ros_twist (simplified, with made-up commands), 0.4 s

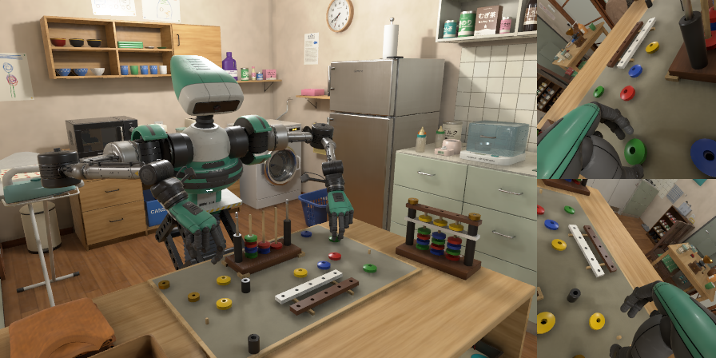R 548 -259 147, 0 0 -100, 86 50 1, 46, tips 15 16 124, 23 77 125, 7 77 126, -10 41 66, -21 39 59. L 475 246 40, -1 0 -100, -86 50 1, 43, tips 15 -17 125, 24 -75 126, 6 -76 126, -10 -41 66, -21 -40 59. Base. Camera 1298 -607 557, -78 56 -27, 59 81 -2

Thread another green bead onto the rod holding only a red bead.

right_twist: {linear: {x: 0.000, y: 0.000, z: 0.000}, angular: {x: 0.00, y: 0.00, z: 0.00}}
right_gripper: {position: 0.046}
right_thumb: {thumb_x: 0.000, thumb_y: 0.000, thumb_z: 0.000}
right_index: {index_x: 0.000, index_y: 0.000, index_z: 0.000}
right_middle: {middle_x: 0.000, middle_y: 0.000, middle_z: 0.000}
right_ring: {ring_x: 0.000, ring_y: 0.000, ring_z: 0.000}
right_little: {little_x: 0.000, little_y: 0.000, little_z: 0.000}
left_twist: {linear: {x: 0.000, y: -0.001, z: -0.029}, angular: {x: 0.00, y: 0.00, z: 0.00}}
left_gripper: {position: 0.018}
left_thumb: {thumb_x: 0.000, thumb_y: -0.011, thumb_z: 0.000}
left_index: {index_x: 0.000, index_y: 0.020, index_z: 0.000}
left_middle: {middle_x: 0.000, middle_y: 0.017, middle_z: 0.000}
left_ring: {ring_x: 0.000, ring_y: 0.000, ring_z: 0.000}
left_little: {little_x: 0.000, little_y: 0.000, little_z: 0.000}
cmd_vel: {linear: {x: 0.000, y: 0.000}, angular: {z: 0.000}}
